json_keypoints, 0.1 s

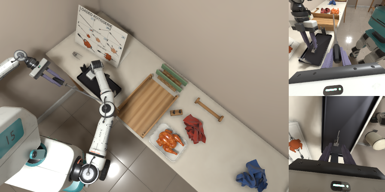R 636 12 70, 10 27 -96, -93 37 0, 42. L 484 161 180, -18 -79 -59, -98 14 11, 27. Base. Camera 169 -391 1286, 33 1 -94, 27 -96 9
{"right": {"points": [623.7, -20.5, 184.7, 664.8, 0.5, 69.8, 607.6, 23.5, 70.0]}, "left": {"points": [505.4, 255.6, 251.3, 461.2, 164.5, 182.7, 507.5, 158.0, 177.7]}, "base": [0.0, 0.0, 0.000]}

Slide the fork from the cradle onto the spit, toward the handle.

{"right": {"points": [624.1, -20.7, 182.5, 665.5, 0.0, 67.6, 608.5, 23.4, 67.8]}, "left": {"points": [505.1, 256.3, 251.0, 474.1, 162.4, 182.3, 493.8, 159.6, 180.2]}}
